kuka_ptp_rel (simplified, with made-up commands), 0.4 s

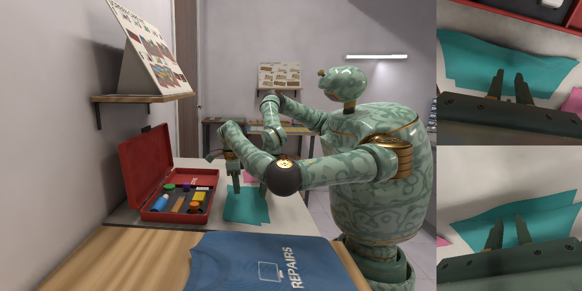R joints 135 -8 -111 94 130 -78 117, 457 96 44, 15 -1 -99, -1 100 -1, 24. L joints 100 22 -72 88 141 -137 -63, 550 97 54, -15 0 -99, 0 -100 0, 22. Torso joints 155. Base. Camera 533 934 427, 10 -96 -24, -99 -10 1

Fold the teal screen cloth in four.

R: PTP_REL {A1 -3.37, A2 -1.18, A3 -2.30, A4 -1.23, A5 -3.84, A6 2.28, A7 -0.06}
R: GRIP(47.7)
L: PTP_REL {A1 -5.42, A2 0.17, A3 0.82, A4 1.31, A5 -6.79, A6 1.94, A7 -1.81}
L: GRIP(47.6)
